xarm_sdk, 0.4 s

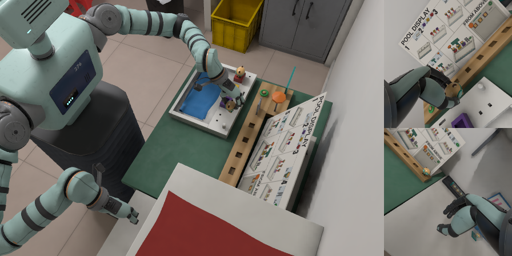R 424 -263 151, 0 0 -100, 100 0 0, 24, tips 12 21 104, 18 58 105, 4 58 105. L 543 243 120, 1 0 -100, -100 1 -1, 27, tips 13 -18 105, 18 -58 105, 3 -58 105. Base. Camera 755 -372 1056, -27 43 -86, 90 44 -6
right.set_servo_cartesian([424.4, -263.2, 151.2, -180.0, -0.1, 90.1])
right.set_gripper_position(258)
right.move_thumb(12.4, 20.7, 104.3)
right.move_index(17.7, 57.8, 105.3)
right.move_middle(3.6, 57.7, 105.1)
left.set_servo_cartesian([543.2, 242.6, 120.2, -179.6, -0.1, -90.6])
left.set_gripper_position(287)
left.move_thumb(12.6, -18.4, 104.5)
left.move_index(17.9, -58.5, 105.3)
left.move_middle(3.3, -58.0, 104.9)
base.move(0.0, 0.0, 0.0)

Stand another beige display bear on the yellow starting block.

right.set_servo_cartesian([424.3, -263.1, 151.3, -180.0, 0.0, 90.1])
right.set_gripper_position(263)
right.move_thumb(13.0, 19.9, 104.2)
right.move_index(17.5, 57.9, 105.5)
right.move_middle(3.7, 58.0, 105.7)
left.set_servo_cartesian([515.3, 331.5, 121.0, -180.1, -0.1, -91.1])
left.set_gripper_position(134)
left.move_thumb(13.9, -29.1, 102.5)
left.move_index(17.5, -50.7, 103.6)
left.move_middle(3.6, -56.1, 104.4)
